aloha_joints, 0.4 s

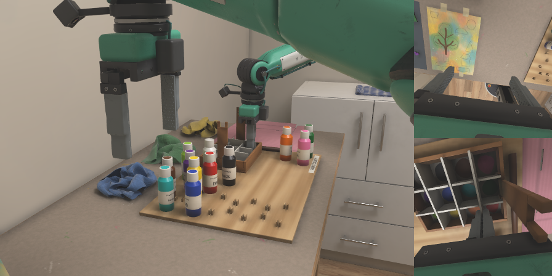R joints 123 47 -125 107 -72 75 51, 564 -264 873, 2 -1 -100, 1 -100 1, 2. L joints 152 57 -130 96 121 -102 31, 510 408 1099, 0 0 -100, 0 -100 0, 110. Torso joints 464. Base. Camera 264 827 1242, 35 -89 -30, -93 -37 -1
[2.650, 1.001, -2.263, 1.680, 2.112, -1.787, 0.545, 1.00, 2.151, 0.815, -2.180, 1.870, -1.262, 1.306, 0.887, 0.02, 0.464, 0.000, 0.000, 0.000]

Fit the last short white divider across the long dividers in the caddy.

[2.650, 1.001, -2.263, 1.680, 2.112, -1.787, 0.545, 1.00, 2.134, 0.812, -2.181, 1.859, -1.254, 1.305, 0.878, 0.00, 0.464, 0.000, 0.000, 0.000]
